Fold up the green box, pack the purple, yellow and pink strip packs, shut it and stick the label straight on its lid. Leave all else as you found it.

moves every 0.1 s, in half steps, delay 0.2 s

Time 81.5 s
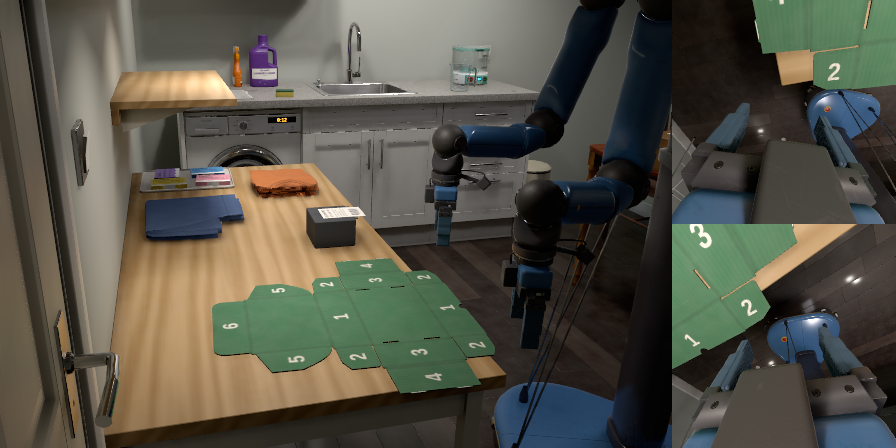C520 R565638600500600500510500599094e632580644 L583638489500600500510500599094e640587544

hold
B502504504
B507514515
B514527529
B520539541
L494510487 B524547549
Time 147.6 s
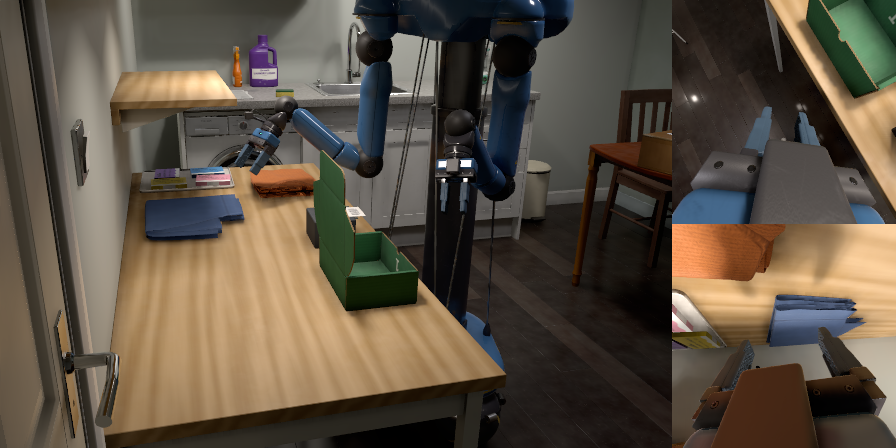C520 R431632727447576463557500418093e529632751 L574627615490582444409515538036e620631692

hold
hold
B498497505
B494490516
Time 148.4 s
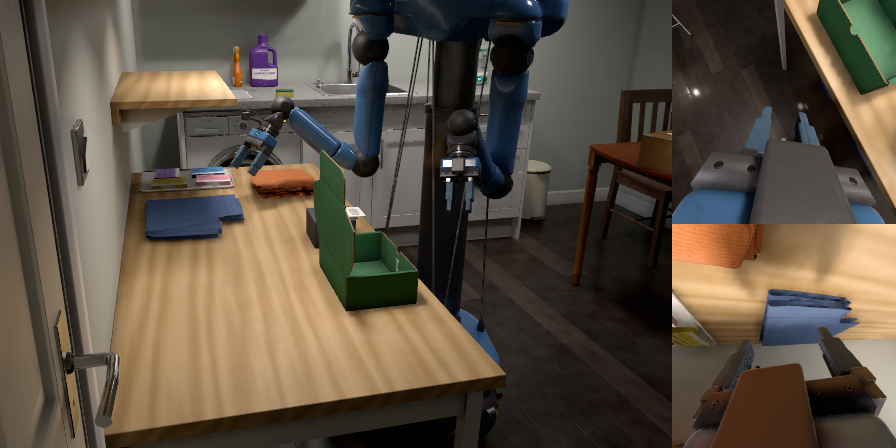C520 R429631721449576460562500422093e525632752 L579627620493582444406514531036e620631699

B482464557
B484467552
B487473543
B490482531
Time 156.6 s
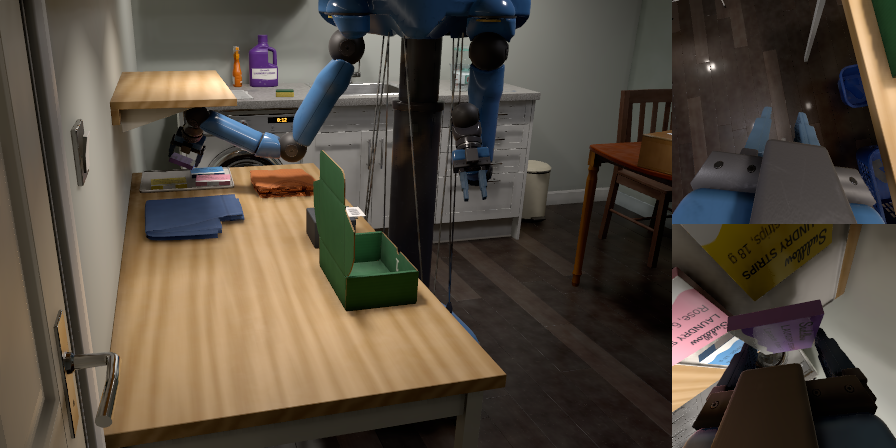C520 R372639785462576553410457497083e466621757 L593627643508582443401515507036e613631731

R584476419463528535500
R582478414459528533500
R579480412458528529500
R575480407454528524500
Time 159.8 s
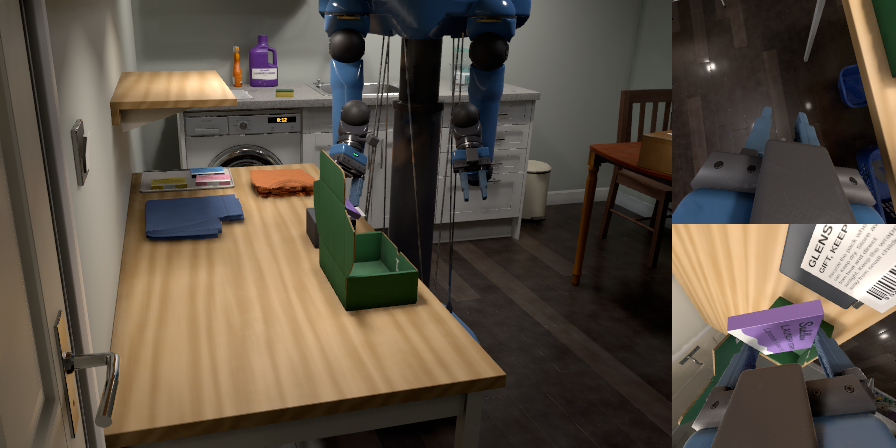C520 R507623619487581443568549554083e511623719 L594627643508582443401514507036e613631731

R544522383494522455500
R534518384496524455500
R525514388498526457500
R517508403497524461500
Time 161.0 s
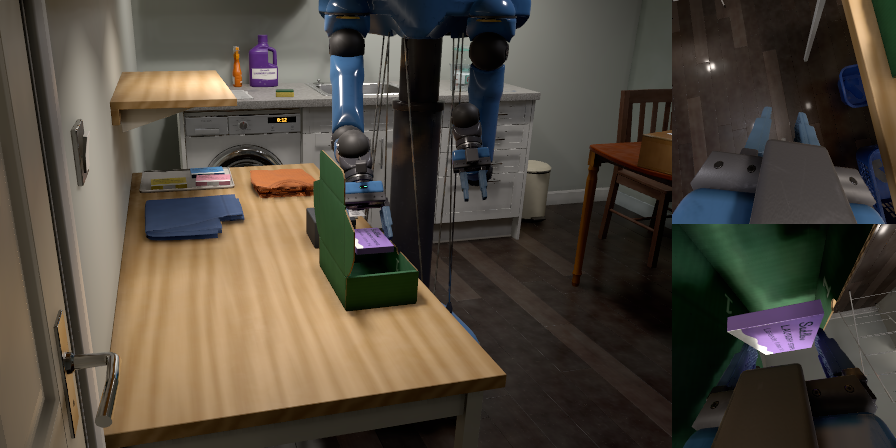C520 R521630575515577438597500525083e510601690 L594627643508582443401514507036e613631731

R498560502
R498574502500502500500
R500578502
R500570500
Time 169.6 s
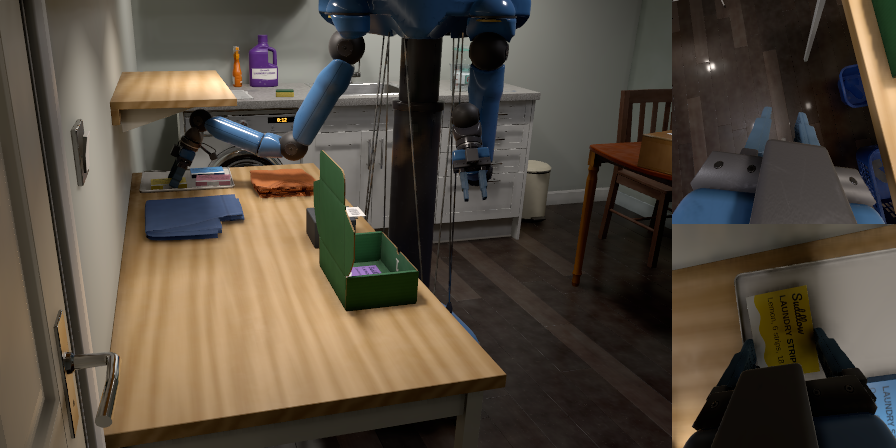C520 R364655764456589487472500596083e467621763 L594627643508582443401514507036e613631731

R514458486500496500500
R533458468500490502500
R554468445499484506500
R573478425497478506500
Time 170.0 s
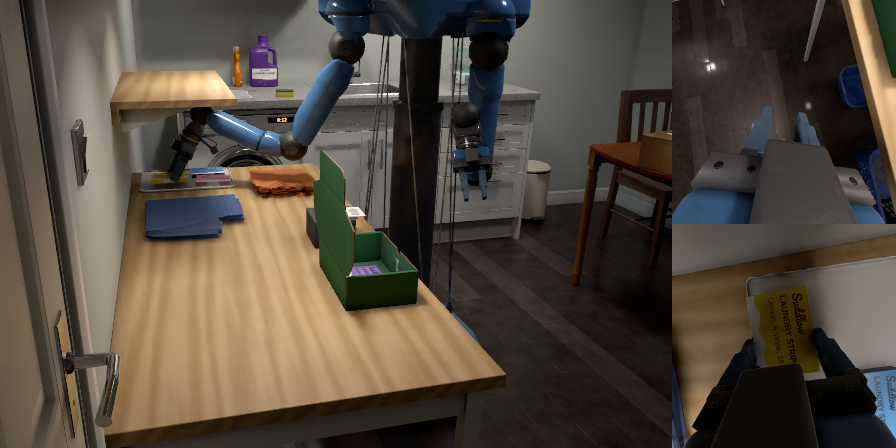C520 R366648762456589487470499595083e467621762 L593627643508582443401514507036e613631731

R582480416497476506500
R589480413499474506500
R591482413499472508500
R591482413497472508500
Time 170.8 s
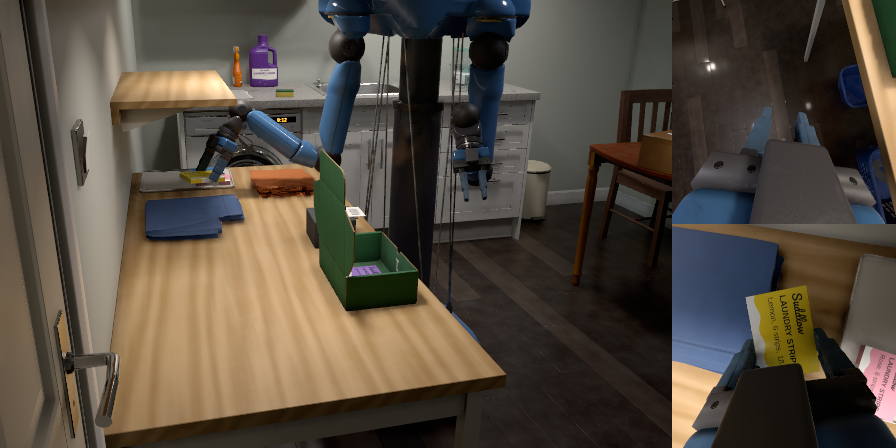C520 R402638727455583468438496578083e495630756 L594627643508582443401515507036e613631731

R591478412497466506500
R591480410495466505500
R591482410495464507500
R593482410493462507500
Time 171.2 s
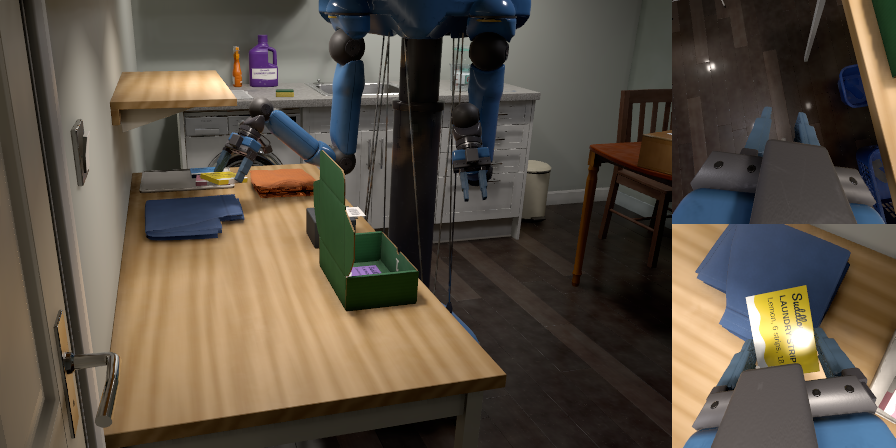C520 R422633708460580456421493561083e507632757 L594627643508582443401514507036e613631731

R593484410493462505500
R595486410494460503500
R595486410494460501500
R599488413494460499500
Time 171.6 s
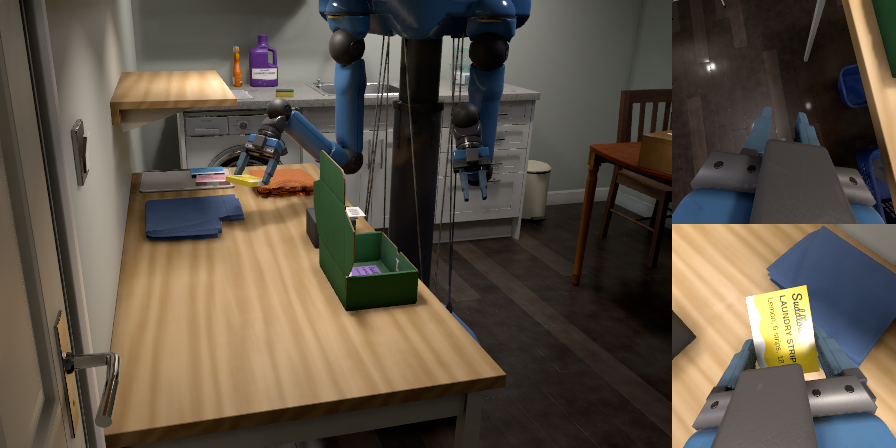C520 R443630689469577443408491537083e513631760 L594627643508582443401514507036e613631731

R600490417494462499500
R604490419494462499500
R606488420494464499500
R604486421492468497500
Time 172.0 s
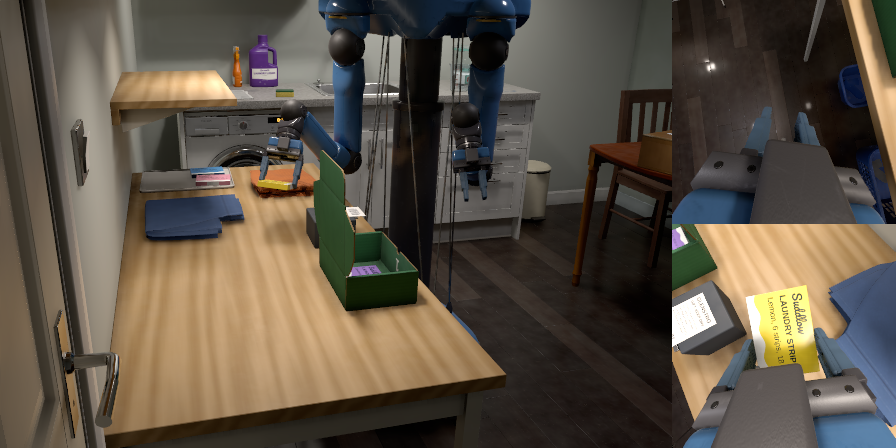C520 R464627671487574434401491510083e511632761 L594627643508582443401514507036e613631731

R604484421492472497500
R602486421494476497500
R598486417496480497500
R593488412503484496500
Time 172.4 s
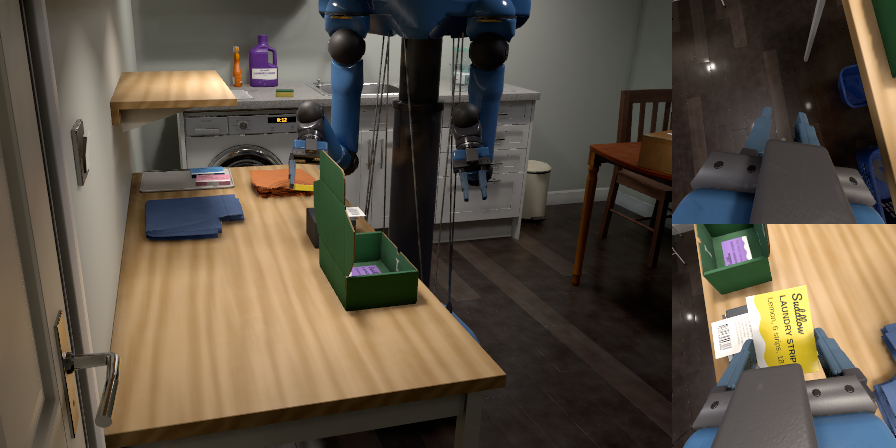C520 R487624654503571430401492488083e508632756 L594627643508582443401514507036e613631731

R585492409506490497500
R576496403510494497500
R567500396514496498500
R553504390516498498500
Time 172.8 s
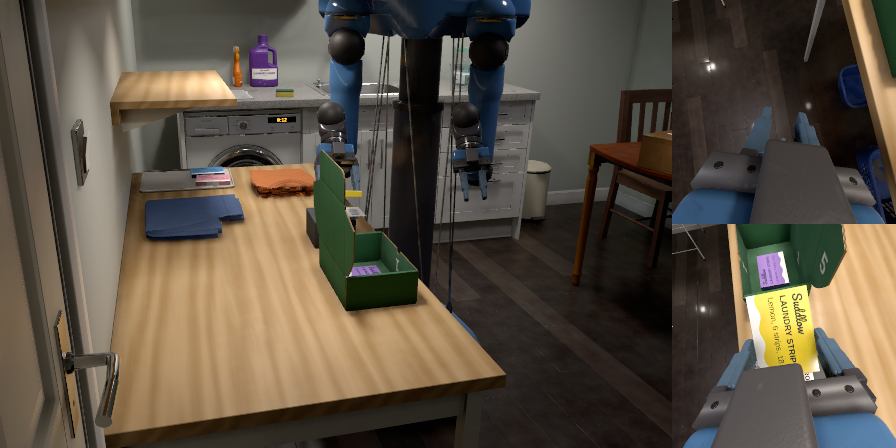C520 R506623636511573433403494478083e507630740 L594627643508582443401514507036e613631731

R544508387518500498500
R532512383518500500500
R520514382516500500500
R510516384514500502500
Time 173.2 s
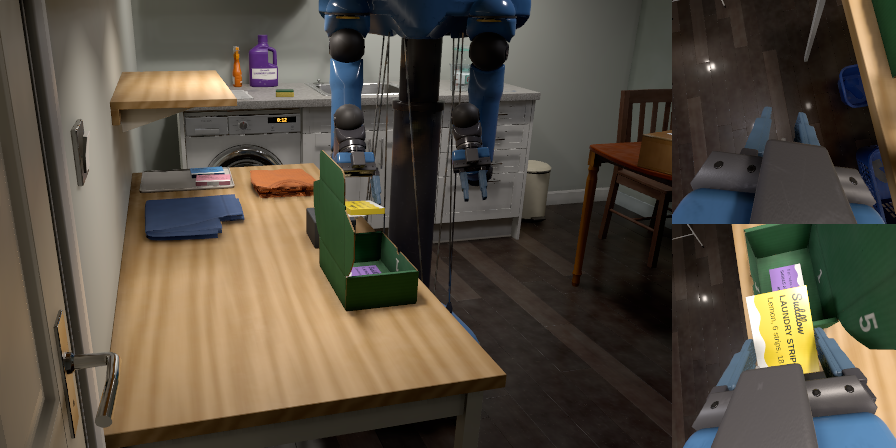C520 R517624612512581443403498477083e509621716 L594627643508582443401514507036e613631731

R501518393514500502500
R496518409512500502500
R495514435508500501500
R495508461504500501500
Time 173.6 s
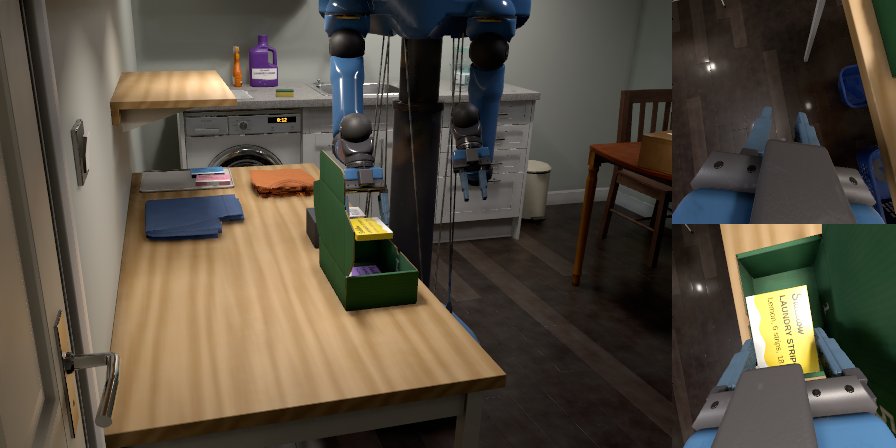C520 R519628588511588453403500476083e511605694 L594627642508582443401514507036e613631731

R496502483
R499498496
hold
hold
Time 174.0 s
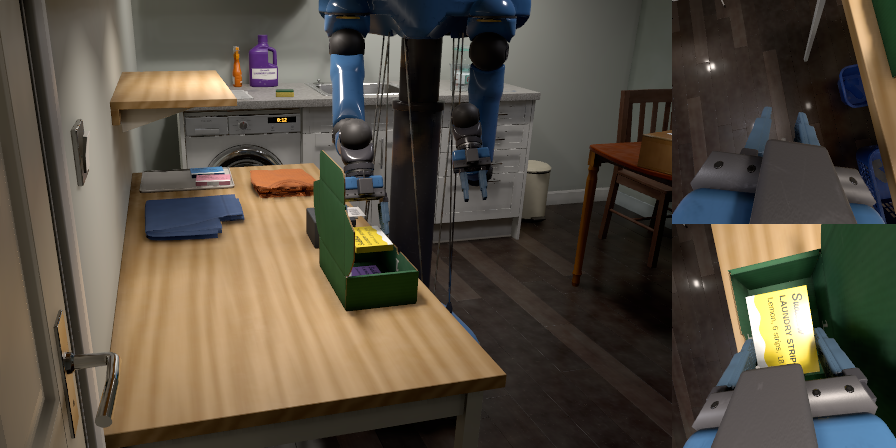C520 R519630581511589456403500476083e511595685 L594627642508582443401514507036e613631731

hold
R500514500
R498530500
R498552502
R500568502
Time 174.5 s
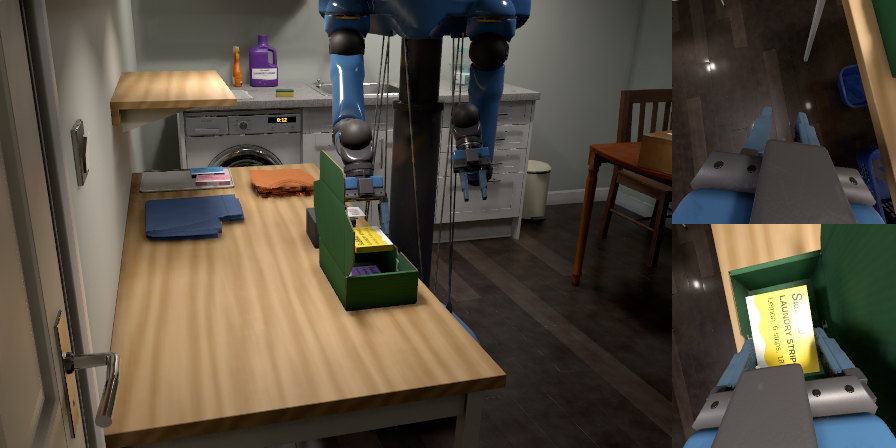C520 R519631581511589456403500476083e511595685 L594627643508582443401514507036e613631731

R500572502
R500562500
R500542500
R500522500
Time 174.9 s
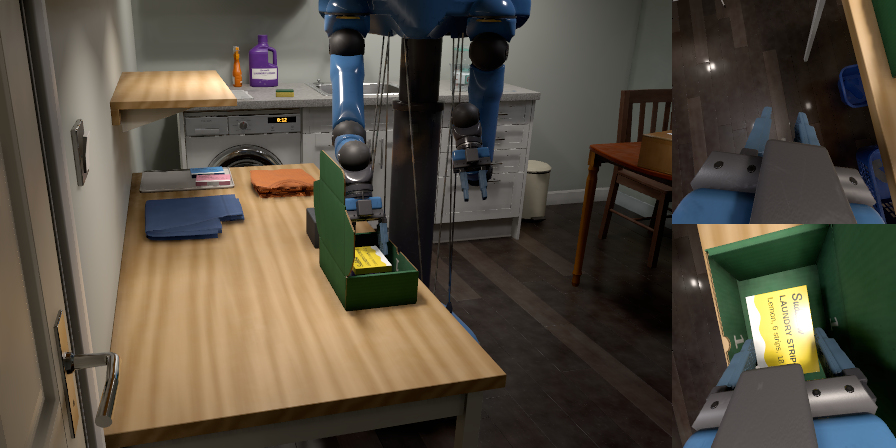C520 R519645581511589456403500476083e511597687 L594627643508582443401514507036e613631731

hold
hold
hold
R500500500
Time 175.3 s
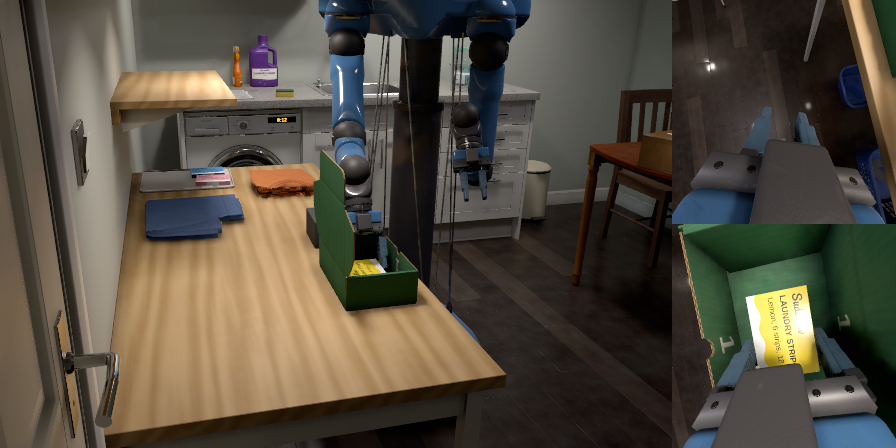C520 R519651581511589456403500476083e511597687 L594627643508582443401514507036e613631731

hold
R500500500500500500511
hold
R500498502
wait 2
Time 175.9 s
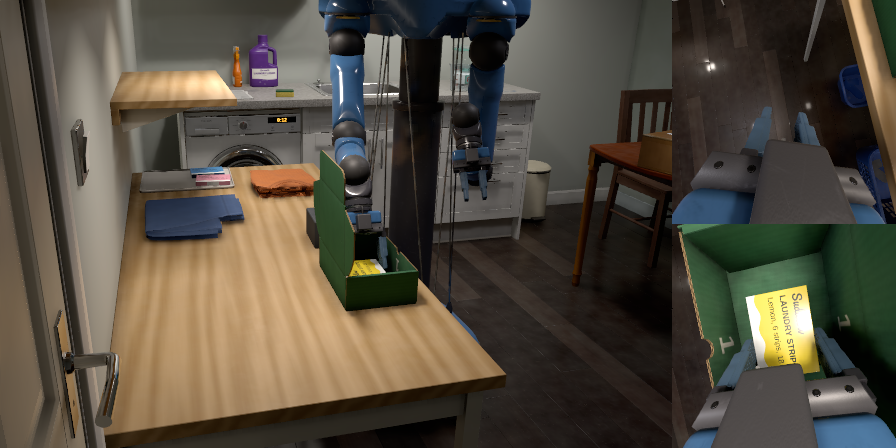C520 R519651581511589456403500476083e511597687 L594627643508582443401514507036e613631731

hold
R500498500
R500486500
R500470500
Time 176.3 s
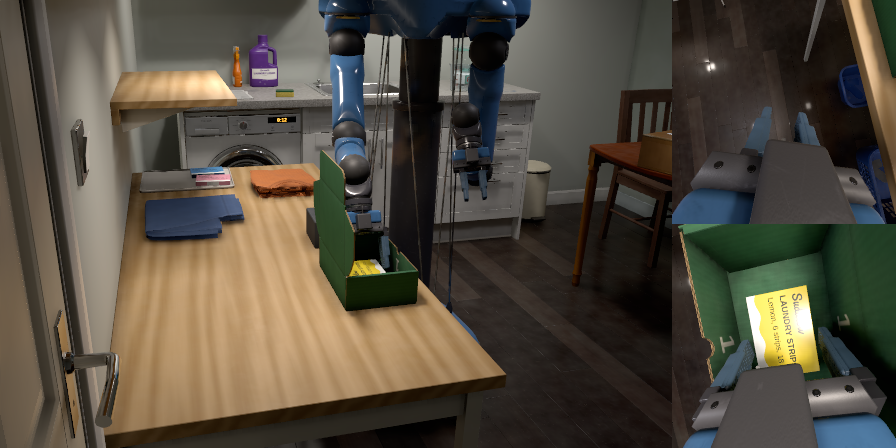C520 R519651581511589456403500476094e511597687 L594627643508582443401514507036e613631731

R500446500
R501428504
R503426525502508500500
R503438549502516500500
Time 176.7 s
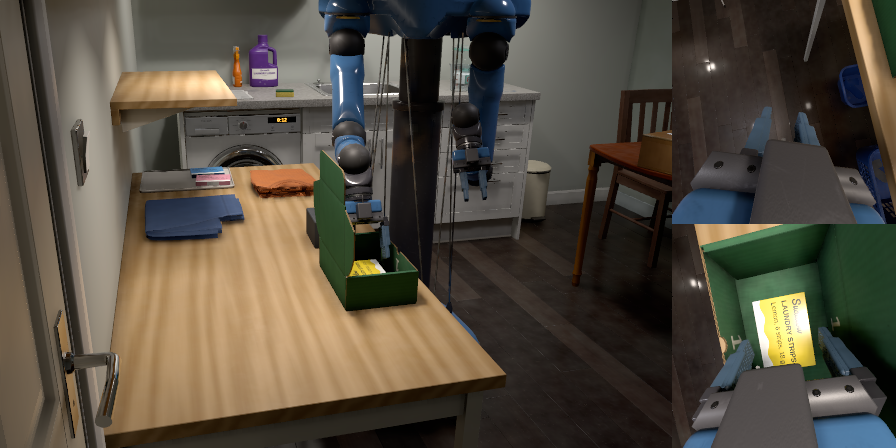C520 R519642581511589456403500476094e511597687 L594627642508582443401514507036e613631731

R499458579502522500500
R496476606504526499500
R483490621502528498500
R471496623500526498500
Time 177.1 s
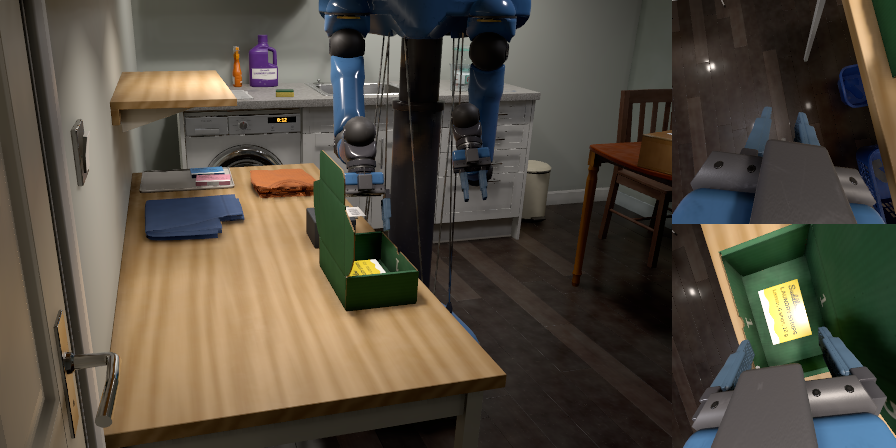C520 R519630594505589456401500489094e512604693 L594627642508582443401514507036e613631731

R459498622500524498500
R448498616500524498500
R436500610498526498500
R427502607498526498500
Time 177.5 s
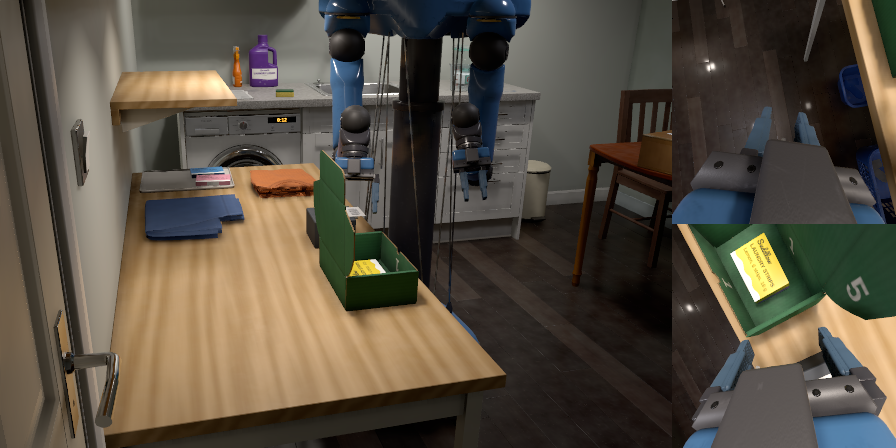C520 R511629620498589455400502508094e511619711 L594627643508582443401514508036e613631731

R417504602498528498500
R410506597498530498500
R407508592500530500500
R405510590500530500500
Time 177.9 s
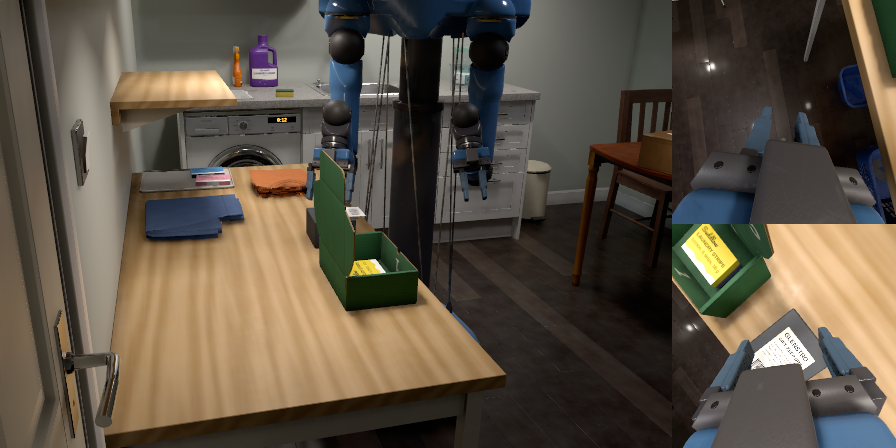C520 R495629643491588454404504528094e507627729 L594627643508582443401514508036e613631731

R405512590500530502500
R403514592500532502500
R404512594499532504500
R404512594499530506500
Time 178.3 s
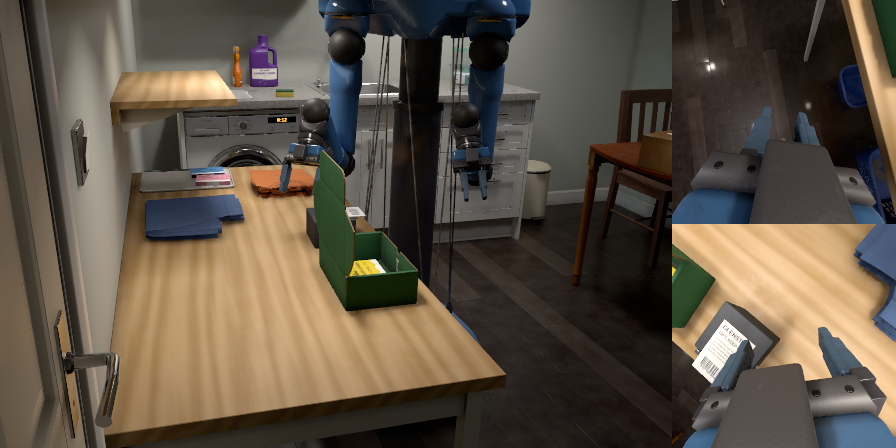C520 R474630662481588456413505548094e505630744 L594627643508582443401514508036e613631731

R406510596501528508500
R408508598503528508500
R410506601503530508500
R411506603503530508500
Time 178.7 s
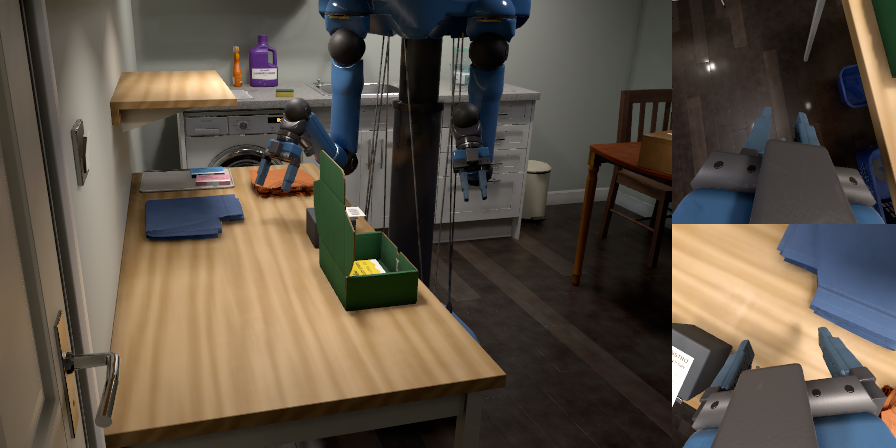C520 R454632683468587461425502566094e508632756 L594627643508582443401514508036e613631731

R415504605503528508500
R421504608503526506500
R422508610503526505500
R426510611504528503500
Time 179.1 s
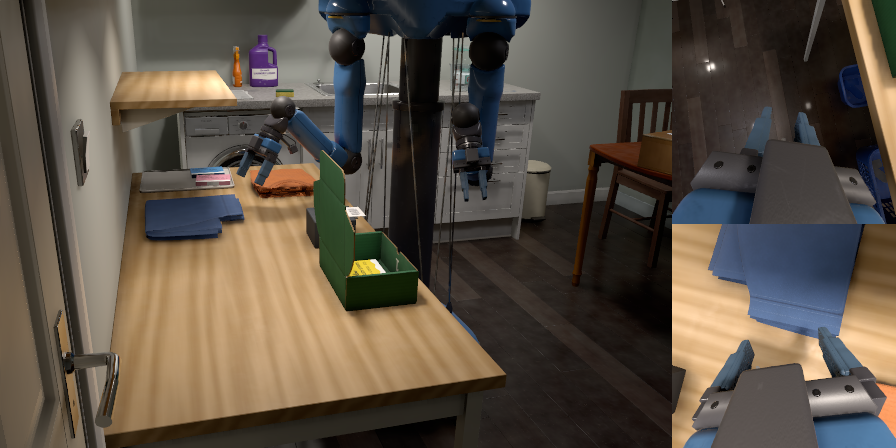C520 R435633705457585470440498580094e512632760 L594627643508582443401514508036e613631731

R430512614504528501500
R432514616504526499500
R436520616503524496500
R438522617501524496500
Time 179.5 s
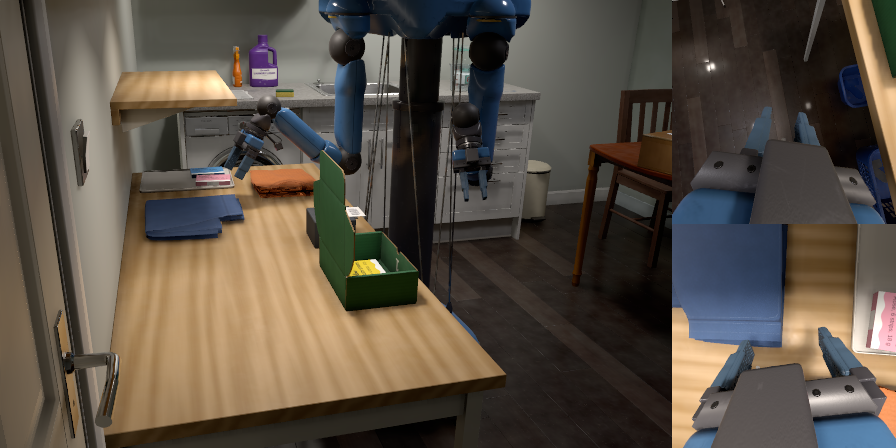C520 R420635729452585481457496590094e511632759 L594627643508582443401514508036e613631731

R440524617501522494500
R444522615499522494500
R448520612499520494500
R453518607499518496500
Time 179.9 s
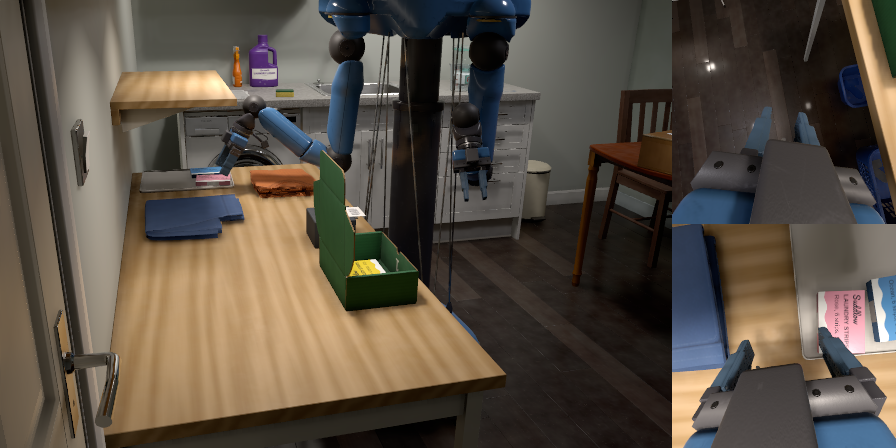C520 R407640754453587489472497596094e503631758 L594627643508582443401514508036e613631731

R467514582498514498500
R480510556498510498500
R490504527
hold
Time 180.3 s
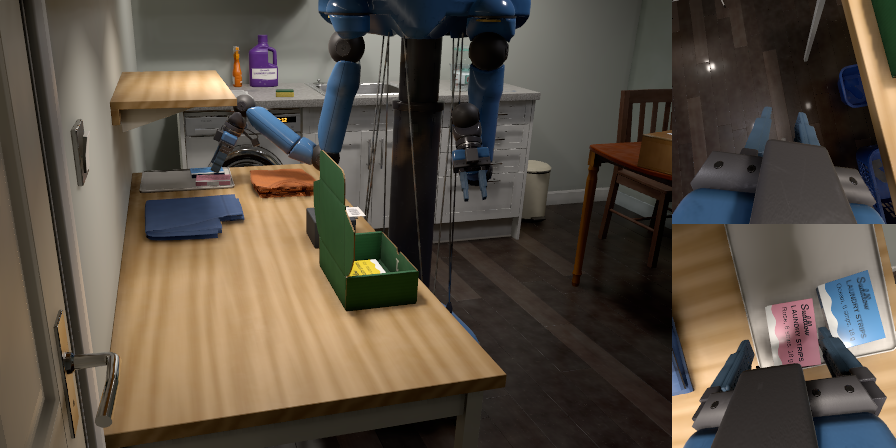C520 R398643774455589492484500599094e493630762 L593627643508582443401514508036e613631731

hold
hold
hold
R500512500
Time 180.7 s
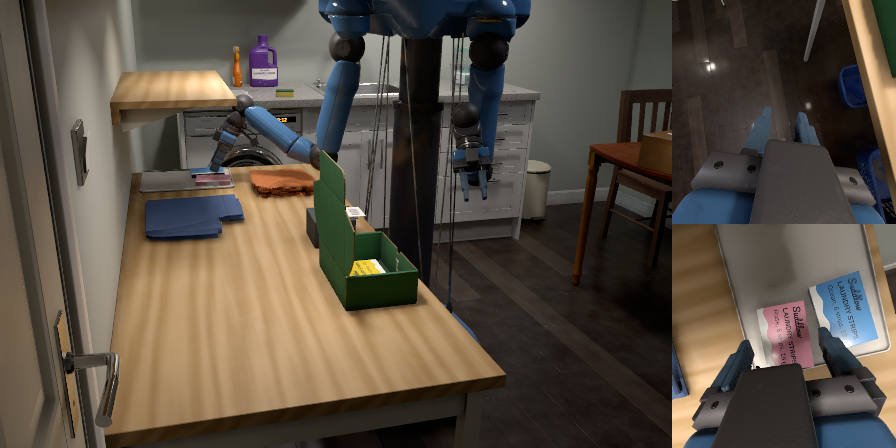C520 R397644776455589493485500599094e492630763 L594627643508582443401514507036e613631731

R500526498
R500538498
R500544500
R500538500502502500500
